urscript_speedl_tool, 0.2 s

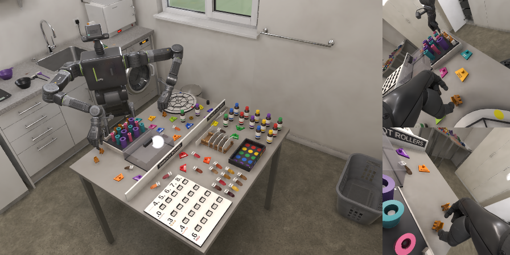R -649 1252 1384, 0 100 0, -14 0 -99, 19, tips 15 23 124, 15 71 126, 6 44 74, -10 40 66, -21 39 60. L -271 1247 1742, -1 100 0, 59 1 81, 19, tips 15 -23 124, 15 -71 126, 6 -44 74, -10 -40 66, -21 -39 60. Base. Camera 1313, -4 63 77, 100 6 0

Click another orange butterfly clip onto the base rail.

speedl(in_tool([0.000, 0.000, 0.000, 0.00, 0.00, 0.00]), a=5) # right
rq_move(202) # right
set_thumb([0.000, 0.000, 0.000]) # right
set_index([0.000, 0.000, 0.000]) # right
set_middle([0.000, 0.000, 0.000]) # right
set_ring([0.000, 0.000, 0.000]) # right
set_little([0.000, 0.000, 0.000]) # right
speedl(in_tool([-0.009, 0.018, 0.026, -0.01, -0.01, -0.01]), a=5) # left
rq_move(204) # left
set_thumb([0.000, 0.000, 0.000]) # left
set_index([0.000, 0.000, 0.000]) # left
set_middle([0.000, 0.000, 0.000]) # left
set_ring([0.000, 0.000, 0.000]) # left
set_little([0.000, 0.000, 0.000]) # left
set_base([0.000, 0.000, 0.00])
